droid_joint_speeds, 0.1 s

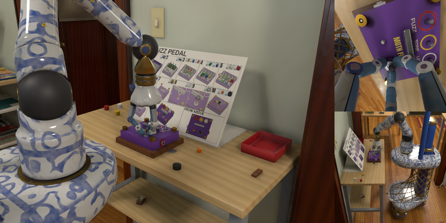R joints -63 34 -75 135 48 46 3, 371 -5 58, 0 0 -100, 65 -76 0, 15, tips 0 -15 145, 15 6 145, -11 9 145. Torso joints 532. Base. Camera -272 -591 432, 74 58 -34, 62 -78 0

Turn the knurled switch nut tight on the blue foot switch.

[-0.10, 0.39, -0.31, 0.04, 0.41, 0.34, 1.69, 1.00, 0.000, 0.000, 0.000, 0.000, 0.011, -0.001, -0.014, -0.013, 0.007, 0.002, 0.000, 0.000, 0.00]
